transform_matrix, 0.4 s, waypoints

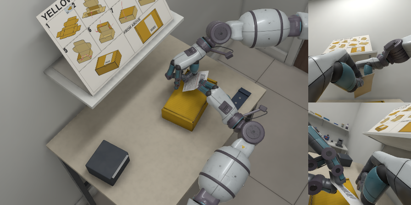R 847 24 132, 0 48 -88, 41 80 44, 0, tips 30 54 100, 26 59 153, 8 54 93. L 754 -19 167, 87 -31 -38, -47 -31 -83, 0, tips 21 -52 152, 25 -67 154, 9 -56 78. Base. Camera 323 661 1338, 38 -37 -85, -75 -66 -5
right matrix: -0.911 0.412 0.004 0.847 0.362 0.797 0.482 0.024 0.195 0.441 -0.876 0.132; gripper: 0.000; thumb: 0.030 0.054 0.100; index: 0.026 0.059 0.153; middle: 0.008 0.054 0.093
left matrix: -0.134 -0.471 0.872 0.754 -0.899 -0.312 -0.307 -0.019 0.416 -0.825 -0.382 0.167; gripper: 0.000; thumb: 0.021 -0.052 0.152; index: 0.025 -0.067 0.154; middle: 0.009 -0.056 0.078
base: 0.000 0.000 0.000

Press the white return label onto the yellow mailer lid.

right matrix: -0.911 0.412 0.004 0.852 0.363 0.797 0.483 0.003 0.196 0.441 -0.876 0.127; thumb: 0.030 0.055 0.100; index: 0.026 0.060 0.154
left matrix: -0.269 -0.494 0.826 0.769 -0.918 -0.127 -0.375 -0.013 0.290 -0.860 -0.420 0.157; thumb: 0.023 -0.060 0.149; index: 0.026 -0.059 0.151
base: 0.000 0.000 -0.001
